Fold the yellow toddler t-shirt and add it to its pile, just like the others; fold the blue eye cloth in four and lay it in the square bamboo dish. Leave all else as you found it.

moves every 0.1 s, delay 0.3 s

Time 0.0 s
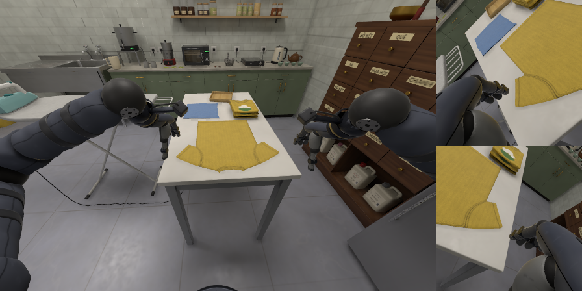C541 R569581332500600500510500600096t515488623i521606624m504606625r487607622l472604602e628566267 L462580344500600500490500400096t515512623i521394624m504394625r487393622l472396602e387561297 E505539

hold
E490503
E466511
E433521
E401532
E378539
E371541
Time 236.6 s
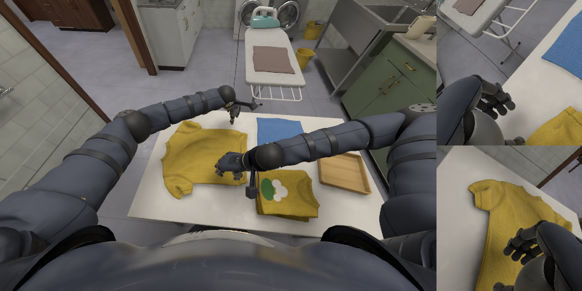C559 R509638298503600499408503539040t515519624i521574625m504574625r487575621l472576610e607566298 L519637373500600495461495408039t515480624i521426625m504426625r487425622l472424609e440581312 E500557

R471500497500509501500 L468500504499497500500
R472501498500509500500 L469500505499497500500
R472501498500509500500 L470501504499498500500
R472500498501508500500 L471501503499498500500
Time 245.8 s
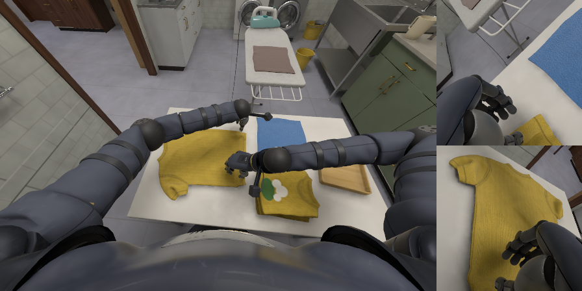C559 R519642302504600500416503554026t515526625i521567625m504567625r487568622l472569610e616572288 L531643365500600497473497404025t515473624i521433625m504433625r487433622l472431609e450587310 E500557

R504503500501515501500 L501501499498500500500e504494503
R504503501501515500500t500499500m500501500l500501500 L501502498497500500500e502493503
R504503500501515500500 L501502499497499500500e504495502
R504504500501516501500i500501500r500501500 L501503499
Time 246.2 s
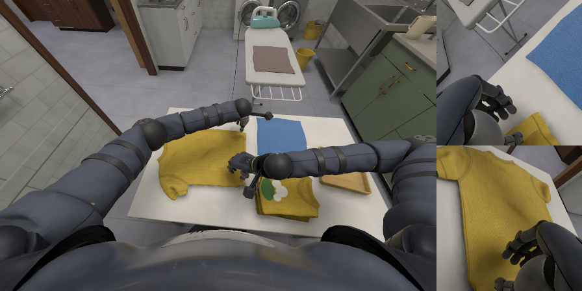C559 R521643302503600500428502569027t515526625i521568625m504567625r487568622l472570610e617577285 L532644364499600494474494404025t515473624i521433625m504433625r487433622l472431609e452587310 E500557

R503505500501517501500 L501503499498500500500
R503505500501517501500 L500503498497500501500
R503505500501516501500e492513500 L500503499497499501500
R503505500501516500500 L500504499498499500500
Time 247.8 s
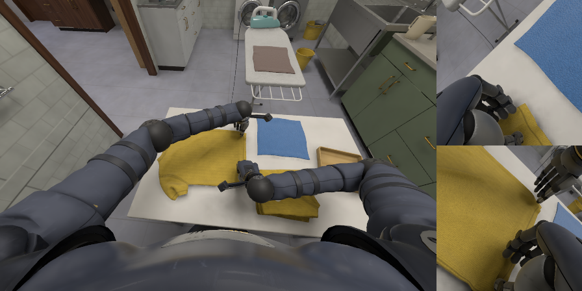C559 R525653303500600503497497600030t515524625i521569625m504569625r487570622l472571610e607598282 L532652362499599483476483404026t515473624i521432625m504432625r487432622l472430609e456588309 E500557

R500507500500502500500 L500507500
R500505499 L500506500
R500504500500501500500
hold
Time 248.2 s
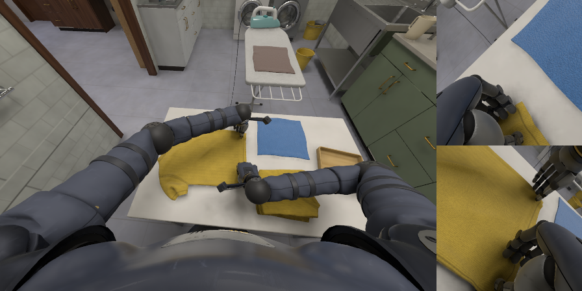C559 R525657303500600503500497600030t515525625i521569625m504569625r487570622l472571610e606600281 L532655362498599483476483404026t515473624i521432625m504432625r487432622l472430609e457589308 E500557

R501503499 L501501501
L501501503
R501503498 L501500504
R501503497t501499500 L501500505
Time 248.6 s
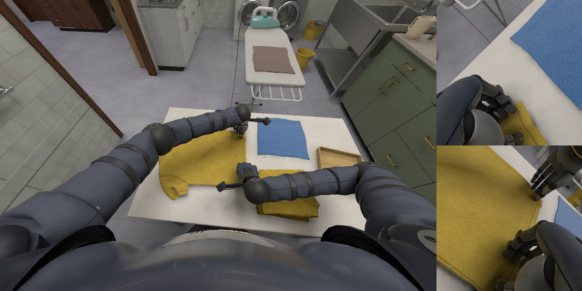C559 R525657303500600503502497600030t514525624i521569625m504569625r487570622l472571610e605601281 L532656362498599483476483404025t515473624i521433625m504433625r487432622l472430609e457590308 E500557

R501503497t501498500 L501500506i500499501m500500501
R500503496 L501500506
R500503496t501496501 L502501506
R500503496 L502501506m500499500
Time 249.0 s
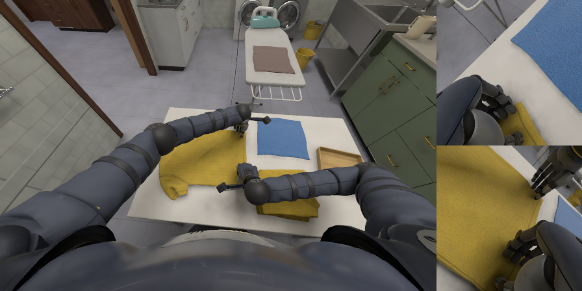C559 R525657302500600503502497600028t515526624i521569625m504569625r487570622l472571610e605601280 L533656364499599483476483404025t515473624i521433625m504433625r487432622l472430609e459589308 E500557

R501503496t501496501 L501501506
R501503496t501495501 L501501505
R501503496t500495501 L501501504
Ri500499500 L501500503i500497500
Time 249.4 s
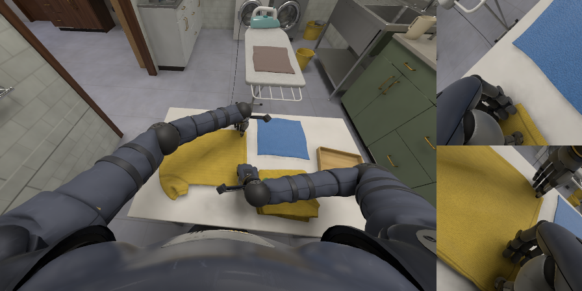C559 R525657302500600503502497600029t515526624i521570625m504570625r487570622l472571610e605601280 L534656366499599483476483404024t515473624i521434626m504434625r487432622l472430609e462589307 E500557

Rt500495501 L501500502i500496500m500498500
Rt499495501
Rt499494501m501499501 Li500501500m500500501
L500500500m500501500
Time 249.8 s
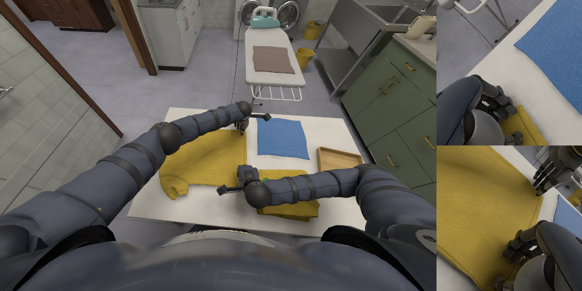C559 R525657301500600503502497600029t516526624i521569626m504570625r487570622l472571610e606601280 L534656368498599483476483404025t515473624i521433625m504433625r487432622l472430609e463588307 E500557

hold
Rt499495501
L500496501
Rm499500500 L500488501
Rm499501500 L499481501
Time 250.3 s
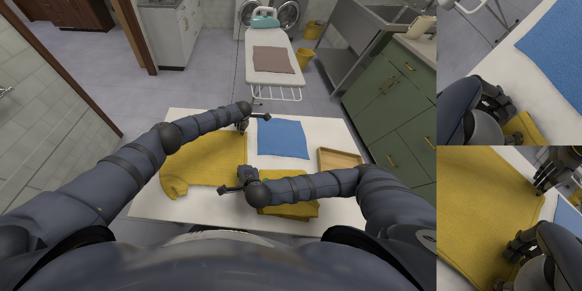C559 R525657301500600503502497600030t516524624i521569625m505569626r487570622l472571610e606601280 L534657368499599483476483404025t515473624i521433625m504433625r487432622l472430609e464588307 E500557

L499478501
Rm500501500 L498480501e494488507
Rt499497501 L497484501e493490505
Rt499497500 L494488499t500501500i500499500m500499500e488493504
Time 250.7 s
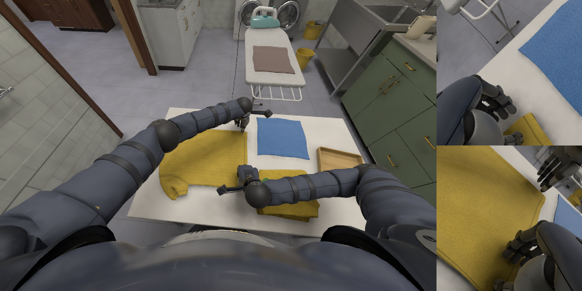C559 R525657300500600503502497600030t515524625i521569625m504569626r487570622l472571610e606601280 L534651368499599483476483404025t515473624i521433625m504433625r487432622l472430609e462587308 E500557

Rm500501500 L489490496501501500500e480493506
L482491492r500499500l500499500e472492507
L476492488501501500500e465495505
L470493485e459498502
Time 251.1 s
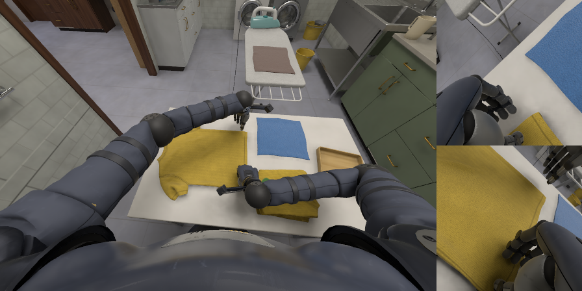C559 R525657300500600503502497600030t515524625i521569625m504569625r487570622l472571610e605601280 L532645368499599484476484404026t515474624i521432625m504432625r487432622l472430609e458583310 E500557

L464494481501501500500e453500499
Ri500501500 L459494478t500501500m500499500e449500495
L455494475500501500500e447500491
Rt499497501 L453495472501501500500i500499500r500499500l500499500e446499487
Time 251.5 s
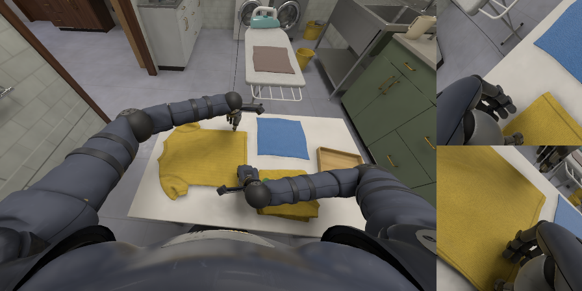C559 R525657300500600503502497600030t515524624i521569625m504569625r487570622l472571610e605601280 L521641362499599486475486404027t515474624i521432625m504432625r487431622l472429609e444581313 E500557

Rt499498501 L453497470e447498483
L455498470501501500500e451498480
L459499470e455498478
L463500470500501500500t501501500i500499500m500499500l501499500e461497478
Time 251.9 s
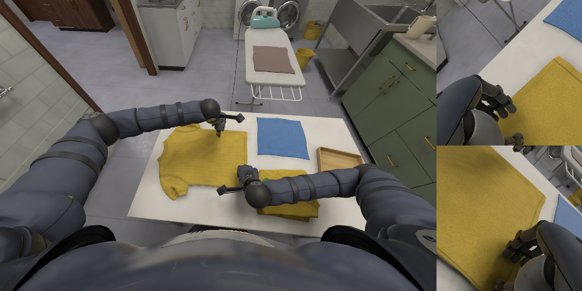C559 R525657300500600503502497600031t515524624i521569625m504569625r487570622l472571610e606601280 L501638351499599489474489404029t514475624i521432625m504431625r487431622l472429609e421580309 E500557

Rt499497500 L467501471
L470502472t500502500i500499500m500499500r500499500l500499500
L471503471499501500500
L472503471i500499500m500499500l500499500
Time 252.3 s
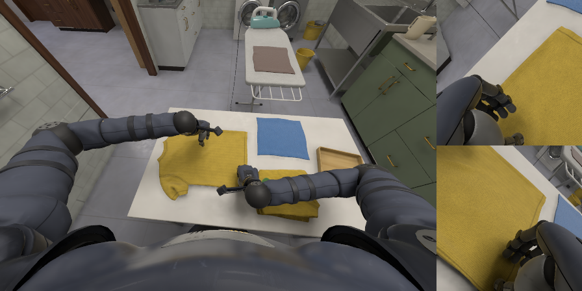C559 R525657300500600502502498600030t515524625i521570625m504570625r487570622l472571610e606601280 L484638339499600490472490404030t515475624i521431625m504431625r487430622l473428609e401580300 E500557

L473504471
L475505471500501500500i500499500m500499500r500499500l500499500
L476506471
L477507471t500501500l500499500e479491474
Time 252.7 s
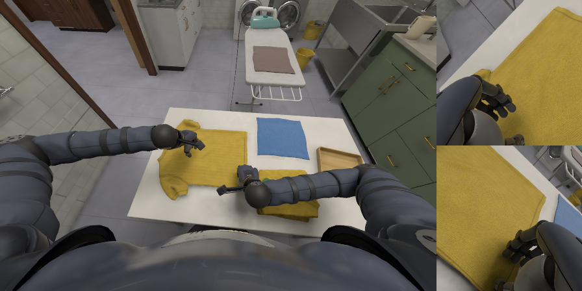C559 R525657300500600503502497600031t515524624i521570625m504570625r487570622l472571610e606601280 L471639326499599490472490405032t515477624i521430625m504429625r487429622l473427609e388579289 E500557

L479507472e482491475
L482506474499501500500i500499500m500499500r500499500l500499500
L484507475
L485507478t500501500
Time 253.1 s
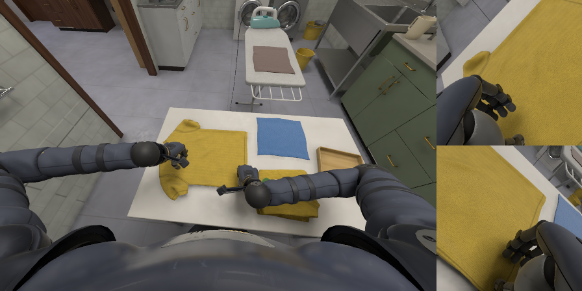C559 R525657300500600503502497600031t515524624i521570625m504570625r487570622l472571610e606601280 L461642314499600490471490405033t515477624i521429626m504429625r487428622l472426609e377576277 E500557

Rt499498501 L486506480
L489505482
L491505485500501500500
Rm500499500 L494504490
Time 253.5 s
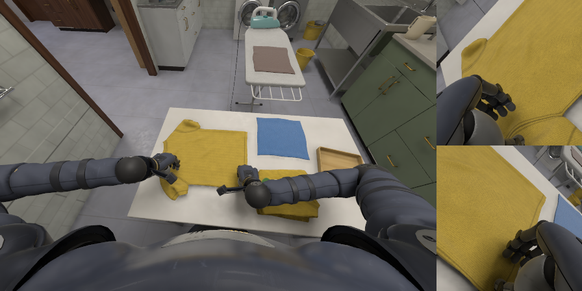C559 R525657300500600503502497600031t515524624i521570625m504570625r487570622l472571610e606601280 L454644303499599490470490405035t515478624i521428626m504428625r487428622l472426609e371574267 E500557

L497502495
hold
hold
Rt500497500
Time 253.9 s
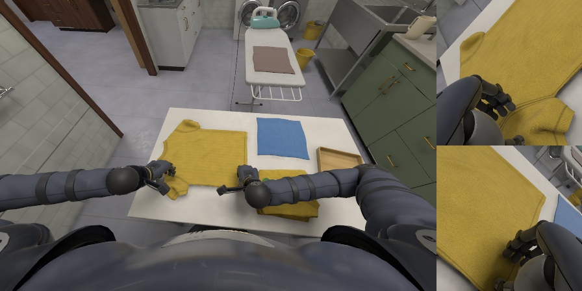C559 R525657300500600503502497600030t515525625i521570625m504569625r487570622l472571610e606601280 L450646298499599490469490405035t515478624i521428626m504428625r487428622l472426609e368572260 E500557

L501500500500499500500
L501501498501498500500
L501503495502498500500
Rm500501500 L501505494503498500500
L501506494504497500500
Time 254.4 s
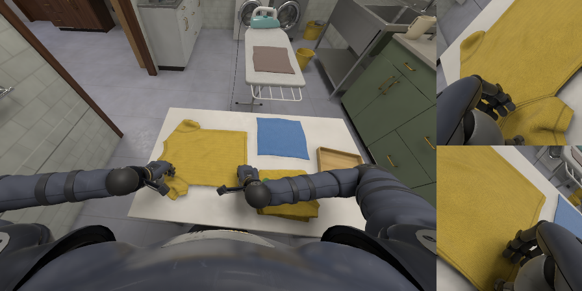C559 R525657300500600503502497600030t515524624i521570625m504569625r487570622l472571610e606601280 L450646297499599490470490405035t515478624i521428626m504428625r487428622l472426609e368572260 E500557

L501507493504496500500
L501508494504496500500
L500509496504496500500
L500510498503496500500
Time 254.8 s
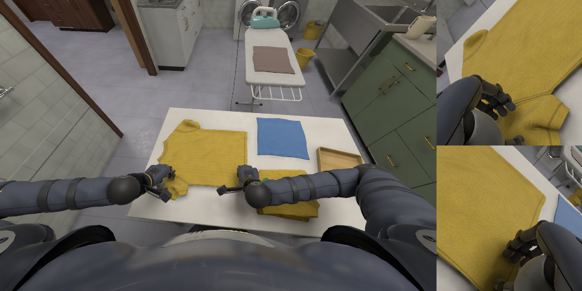C559 R525657300500600503502497600030t515524624i521570625m504569625r487570622l472571610e606601280 L451648295500600495474495404035t515478624i521428626m504428625r487428622l472426609e368574259 E500557

Rt499498500 L501511499503497500500
L501511499
Rm500500501 L500511499501499500500
L500510500501499500500
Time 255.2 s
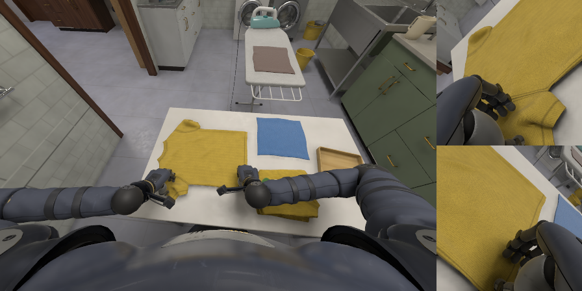C559 R525657300500600503502497600030t515524624i521570625m504569625r487570622l472571610e606601280 L451652293500600500480500402035t515478624i521428626m504428625r487428622l472426609e369578258 E500557

L500508500
L500505501501500500500
hold
L500502500
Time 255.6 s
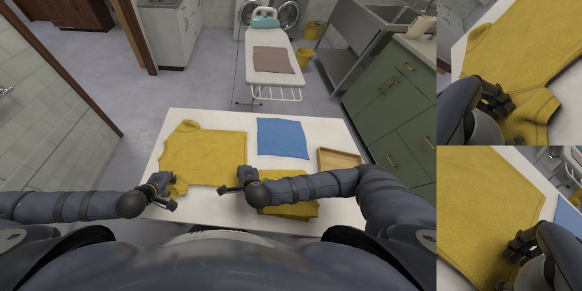C559 R525657300500600503502497600030t515524624i521570625m504569625r487570622l472571610e606601280 L451657293500600502481502402035t515478624i521428626m504428625r487428622l472426609e370581258 E500557

Rt499498501m500501500
Lt501500501
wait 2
L500501500502500500500
L499501500504500500500
L499501499505501500500
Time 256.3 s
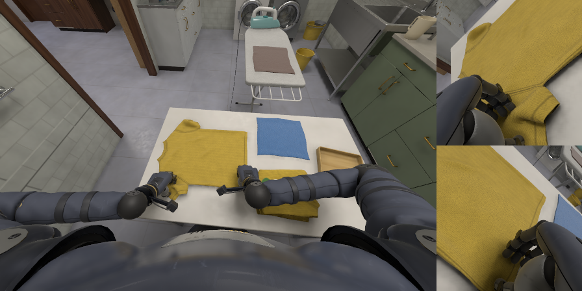C559 R525657300500600503502497600030t515525624i521570625m504570625r487570622l472571610e605601280 L451657293500600503481503402035t514478624i521428625m504428625r487428622l472426609e370582258 E500557

L499500498506501500500
L499500498507501499500
L499500498508501499500
L499499497509502499500
